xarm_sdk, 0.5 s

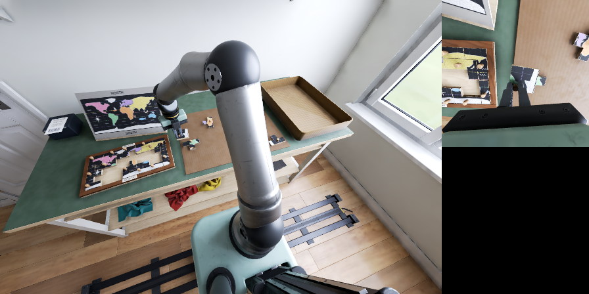R 524 184 88, 0 0 -100, 20 -98 0, 11. Base. Camera 3 128 631, 57 -18 -80, -30 -95 0
arm.set_servo_cartesian([523.6, 184.0, 88.1, -179.9, 0.2, 11.7])
arm.set_gripper_position(83)
base.move(0.0, 0.0, 0.0)

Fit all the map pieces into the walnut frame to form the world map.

arm.set_servo_cartesian([499.9, 274.3, 87.7, -179.7, 0.1, -10.1])
arm.set_gripper_position(0)
base.move(0.0, 0.1, 0.0)
